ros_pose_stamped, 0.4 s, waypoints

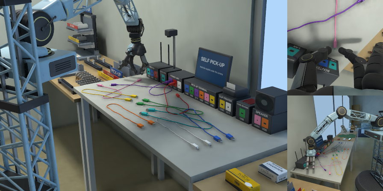R 926 111 70, 6 0 -100, 6 100 0, 20, tips 0 -23 176, 30 121 160, 0 21 178, -30 124 157. Base. Camera -932 -1194 705, 78 53 -33, 55 -83 -4
pose: {position: {x: 0.9257, y: 0.1113, z: 0.0702}, orientation: {x: 0.029, y: 0.999, z: -0.001, w: 0.028}}
gripper: {position: 0.0204}
thumb: {thumb_x: 0.0000, thumb_y: -0.0231, thumb_z: 0.1760}
index: {index_x: 0.0303, index_y: 0.1213, index_z: 0.1600}
middle: {middle_x: 0.0000, middle_y: 0.0206, middle_z: 0.1780}
ring: {ring_x: -0.0303, ring_y: 0.1243, ring_z: 0.1571}
base: {forward: 0.0000, left: 0.0000, turn_left: 0.000}

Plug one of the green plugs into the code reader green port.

pose: {position: {x: 0.9258, y: 0.1117, z: 0.0508}, orientation: {x: 0.020, y: 0.999, z: -0.001, w: 0.028}}
thumb: {thumb_x: 0.0000, thumb_y: -0.0235, thumb_z: 0.1758}
index: {index_x: 0.0303, index_y: 0.1241, index_z: 0.1572}
middle: {middle_x: 0.0000, middle_y: 0.0202, middle_z: 0.1781}
ring: {ring_x: -0.0303, ring_y: 0.1240, ring_z: 0.1572}
base: {forward: 0.0001, left: 0.0000, turn_left: 0.000}
